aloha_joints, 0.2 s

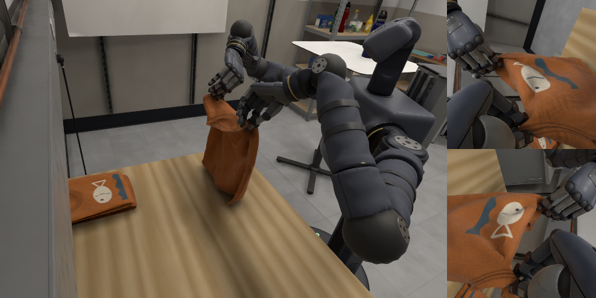R joints 90 28 -54 97 98 -71 -61, 534 13 309, 61 31 -73, -46 89 -1, 0, tips 16 38 125, 22 51 126, 4 46 125, -13 47 122, -28 49 109. L joints 94 57 -48 127 88 -87 -11, 450 182 307, 54 21 -82, -34 94 1, 0, tips 16 -41 124, 22 -54 127, 3 -49 126, -12 -46 122, -28 -49 109. Torso joints 553. Base. Camera 545 794 637, -5 -83 -55, -99 0 11
[1.638, 0.987, -0.844, 2.210, 1.538, -1.511, -0.189, 0.00, 0.016, -0.041, 0.124, 0.022, -0.054, 0.127, 0.003, -0.049, 0.126, -0.012, -0.046, 0.122, -0.028, -0.049, 0.109, 1.564, 0.489, -0.947, 1.693, 1.719, -1.247, -1.072, 0.00, 0.016, 0.038, 0.125, 0.022, 0.051, 0.126, 0.004, 0.046, 0.125, -0.013, 0.047, 0.122, -0.028, 0.049, 0.109, 0.553, 0.000, 0.000, 0.000]

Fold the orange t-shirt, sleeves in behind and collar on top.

[1.733, 0.937, -0.818, 2.201, 1.615, -1.585, -0.137, 0.00, 0.022, -0.083, 0.098, 0.018, -0.023, 0.110, 0.005, -0.036, 0.118, -0.012, -0.046, 0.122, -0.028, -0.049, 0.109, 1.620, 0.523, -0.926, 1.745, 1.761, -1.269, -1.016, 0.00, 0.022, 0.084, 0.097, 0.017, 0.023, 0.111, 0.006, 0.035, 0.118, -0.013, 0.047, 0.122, -0.028, 0.049, 0.109, 0.550, 0.000, 0.000, 0.001]
